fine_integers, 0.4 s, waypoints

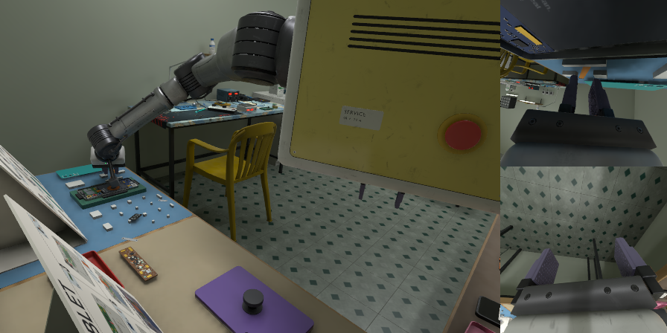R 448 -35 908, 0 0 -100, 0 -100 0, 94. L 210 807 887, 49 44 -75, -67 74 0, 22. Base. Camera -499 28 1310, 87 34 -37, 40 -91 9
44782,-3486,90796,31413,-5,11,9400,21006,80683,88739,-8819,22886,3303,2157,0,0,0

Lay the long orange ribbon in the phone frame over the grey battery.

44746,-3495,90798,31412,-4,13,9400,20976,80642,87271,-8797,22909,3308,1400,1,8,-1
